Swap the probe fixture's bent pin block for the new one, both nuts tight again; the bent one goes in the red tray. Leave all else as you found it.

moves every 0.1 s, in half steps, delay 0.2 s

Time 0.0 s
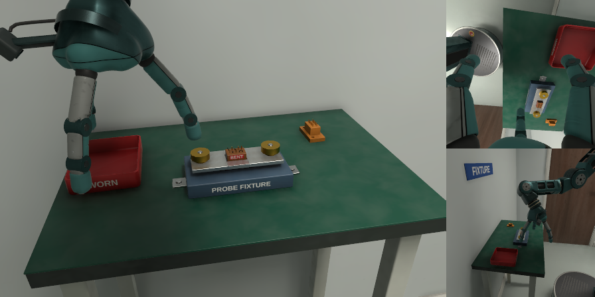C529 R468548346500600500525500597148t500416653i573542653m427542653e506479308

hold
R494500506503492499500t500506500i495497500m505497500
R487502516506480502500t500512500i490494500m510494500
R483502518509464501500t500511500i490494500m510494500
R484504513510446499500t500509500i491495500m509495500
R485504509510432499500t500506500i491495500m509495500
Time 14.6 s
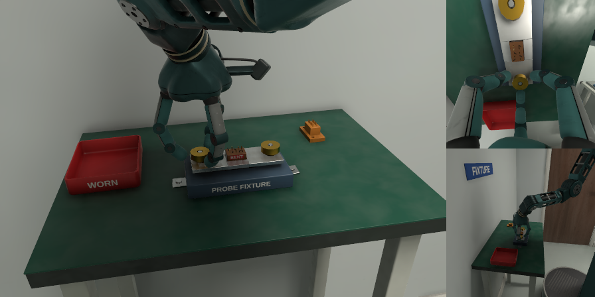C529 R488567372500600500438499422039t500472652i524514652m476514652e520493311

R500498500500594500500t500510500i492495500m508496500
R500498500498564499500t500512500i490494500m510494500
R500500500498500499500
R500500500500442500500t500507496i491495495m508495495
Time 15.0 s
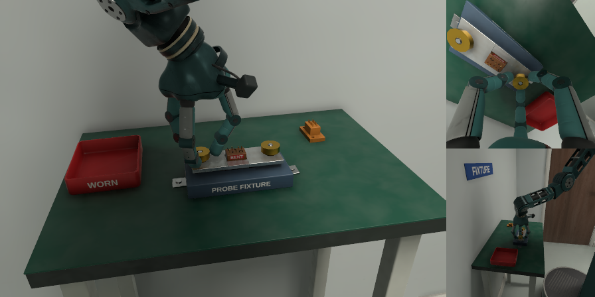C529 R488567372500600500403500478026t500479653i519511653m482511653e511483322

R498500499502408501500t500513491i482489488m516491489
R498500499500392500500t500521487i474485481m525486482
R500498500500388500500t500523487i473484480m527485481
R500496500502388501500t500524487i472484480m527484481
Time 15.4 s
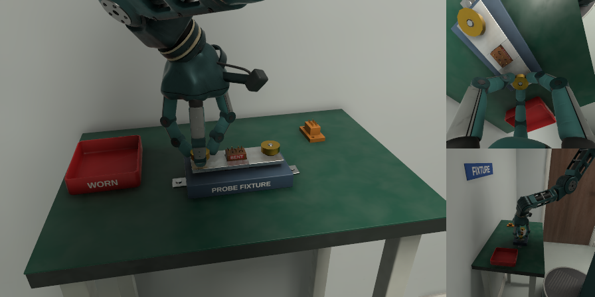C529 R488567372500600499431499428023t500480652i517510652m483510651e518491313

R500496500502390501500t500523487
R500496500502396501500t500517492i480488488m520488488
R500496500502406501500t500505498i494496497m506496497
R499496502502432501500t500499500i501500500m499500500
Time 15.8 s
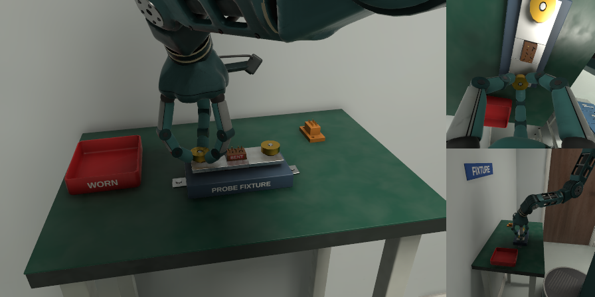C529 R488567372501600499505499400023t500481651i517510652m483510651e529497304

R500498500501492503500t500499500
R500498500501552503500t500498500i501500500m499501500
R498500499500586500500t500498500i501501500m499501500
R500500500499602497500t500495500i505503500m496503500
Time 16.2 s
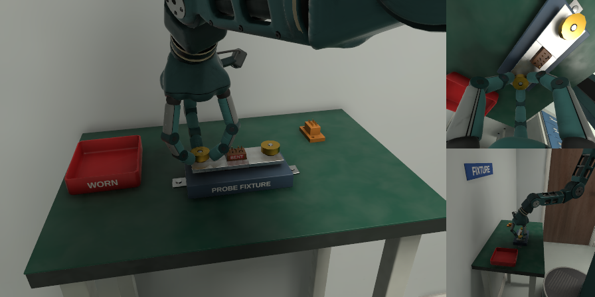C529 R488566372500600500515500401028t500478652i519511652m481511652e530498303

R499500502500608500500t500494500m495503500
R499500502500610500500
R500500500500610500500t500498500
R499498502500608500500t500502500i498499500m502499500
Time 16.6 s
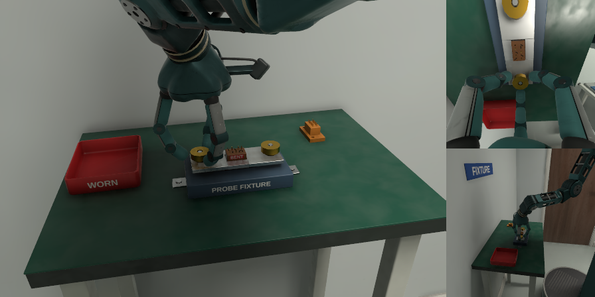C529 R488567372499600499441499420039t500472652i523514652m477514652e521493310

R500498500498598499500t500508500i493496500m507496500
R502498501499574497500t500511500i490494500m509495500
R500500500501514498500t500511500i490494500m510494500
R500500500500452500500t500501499i497498498m502499499
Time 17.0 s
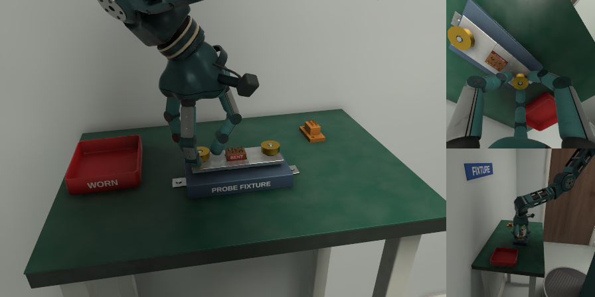C529 R488566372500600500403500477027t500479652i519511653m481511652e511483322

R500500500499412502500t500509494i485491490m513493492
R500502500499394502500t500519488i474485481m524486483
R500500500500388500500t500523487i471483479m528484480
R500498500502388501500i472484480
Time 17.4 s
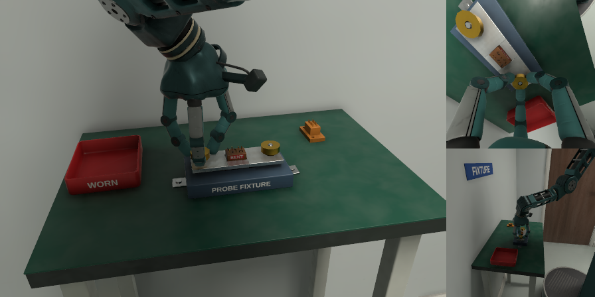C529 R488567372500600499428499430023t500480651i517510652m483510651e518491313

R502498501502392501500m526485482
R502496501502396501500t500518490i477487485m521488486
R501496503502404501500t500507497i491495496m509495496
R501498503502422501500t500499500i501500500m499500500
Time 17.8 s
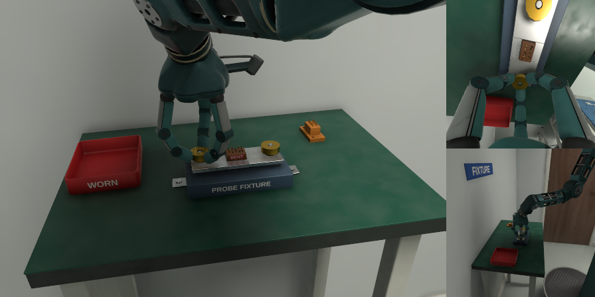C529 R488567372500600499501499400022t500480651i517510651m484509651e528497304

R499498502502480501500t500499500
R499498502500542500500t500498500i501500500m499500500
R500500500500580500500t500498500i501501500m499500500
R500500500500598500500t500496500i504502499m496502499
